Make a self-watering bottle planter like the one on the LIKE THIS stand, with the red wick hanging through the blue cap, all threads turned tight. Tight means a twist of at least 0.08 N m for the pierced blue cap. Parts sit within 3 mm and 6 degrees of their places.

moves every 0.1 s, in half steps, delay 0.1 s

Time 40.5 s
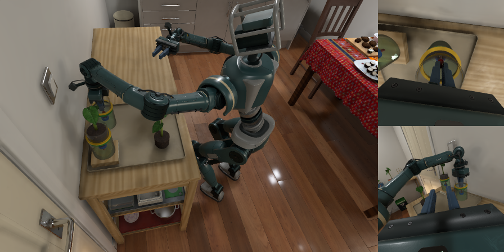C550 R476650476457500410410500543026e558682559 L418691423498600500490500599007e482642383

L500524500
L500518500
L500514500
hold
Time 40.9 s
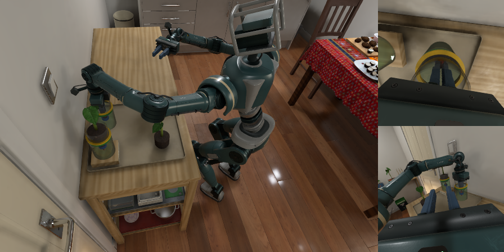C550 R476650475457500410410500543026e558682559 L418696423498600500490500599007e482643382

L500502500500500500510
L500500500500500500505
hold
hold
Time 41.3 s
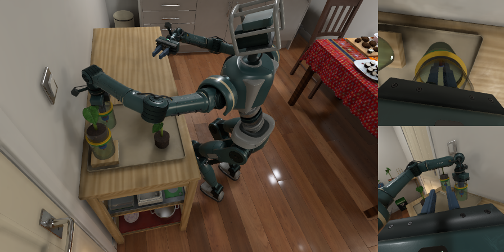C550 R476650475457500410410500543026e558682559 L418696423498600500490500599012e482643382

L500496500
L500482500
L500462500
L500440500
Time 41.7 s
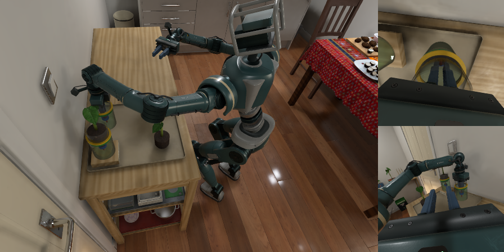C550 R476650475457500410410500543026e558682559 L418694423498600500490500599012e482642383

L500424500
L500416500
L498418500500500498500
L498432500
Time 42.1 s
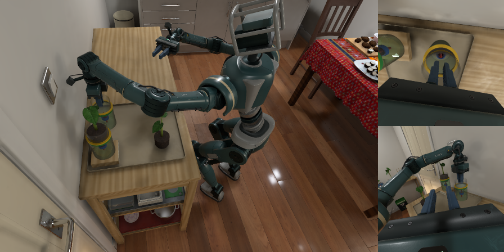C550 R476650475457500410410500543026e558682559 L418678423499600500490500599012e483635387

L500452500500500498500
L500474500
L500492500
hold
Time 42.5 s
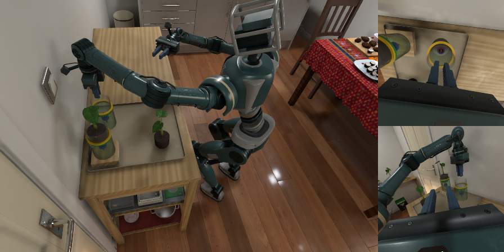C550 R476650475457500410410500543026e558682559 L418669423500600500490500599012e483631390

hold
hold
L500482498
L507464495
L526454478
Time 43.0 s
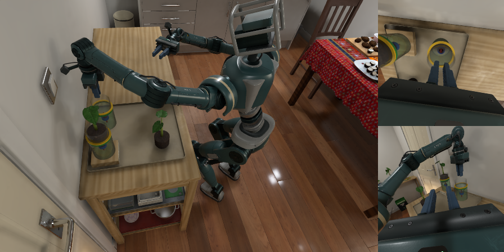C550 R476650475457500410410500543026e558682559 L418666423500600500490500599012e484630390

L546456460
R500500498 L557466447e539500443
L561478447500500498500e549496442
L552486456e544496454
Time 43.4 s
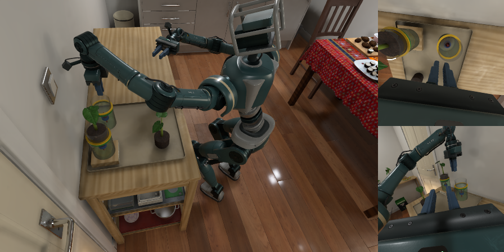C550 R476650475457500410410500543026e558682559 L428658414499600500490500599012e492630379

L537492467e533498469
L520498482e520498484
hold
L502500500
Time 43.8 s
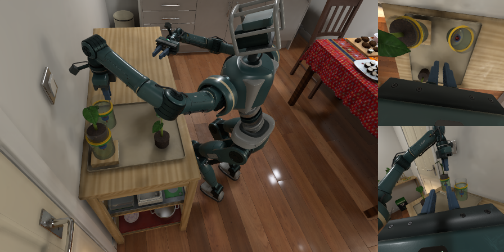C550 R476650475457500410410500543026e558682559 L435656408500600500490500600012e496629375

hold
B500500501
B497497509
B493492523
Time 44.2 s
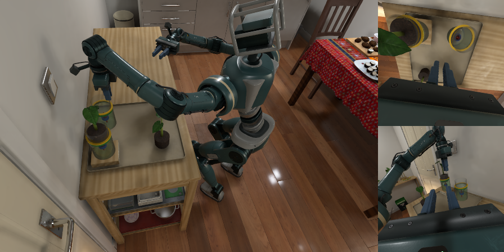C550 R476650475457500410410500543026e558682559 L435656408500600500490500599012e498629374

B489486539
B485481553
B483477563
B481475569
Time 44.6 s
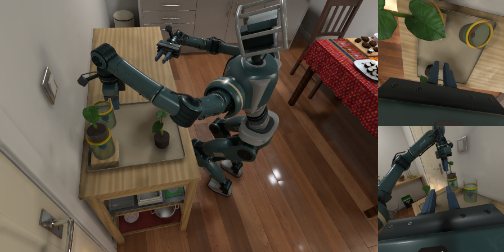C550 R483650462469500405405500531026e553682555 L451657390500600500477500597012e521629364

B481475569
B482477565
B485480558
B488484546
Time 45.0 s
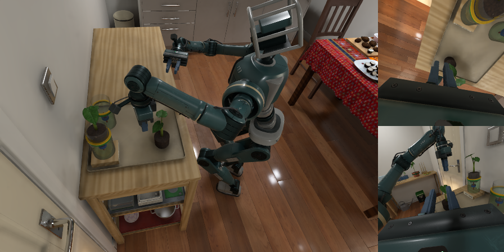C550 R497650444488500401401499512026e548682549 L481656367500600500458500591012e553629355

B491489531
B496495515
hold
hold
